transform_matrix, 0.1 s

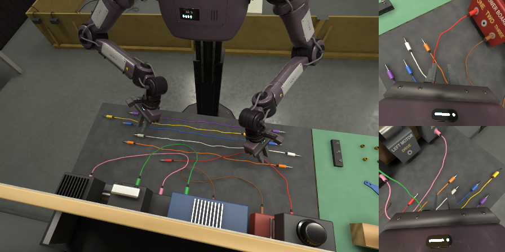R 402 -215 987, 44 -37 -82, -64 -76 0, 24. L 442 290 945, 29 40 -87, 82 -57 1, 24. Base. Camera 732 104 1731, -43 -15 -89, -18 98 -7
right matrix: 0.627 -0.645 0.437 0.402 -0.528 -0.764 -0.370 -0.215 0.573 0.001 -0.820 0.987; gripper: 0.024
left matrix: 0.494 0.820 0.287 0.442 0.714 -0.572 0.404 0.290 0.496 0.005 -0.869 0.945; gripper: 0.024
base: 0.000 0.000 0.000

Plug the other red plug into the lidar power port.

right matrix: 0.627 -0.645 0.437 0.402 -0.529 -0.764 -0.369 -0.215 0.572 0.000 -0.820 0.987
left matrix: 0.427 0.884 0.189 0.431 0.807 -0.467 0.362 0.275 0.409 -0.002 -0.913 0.929
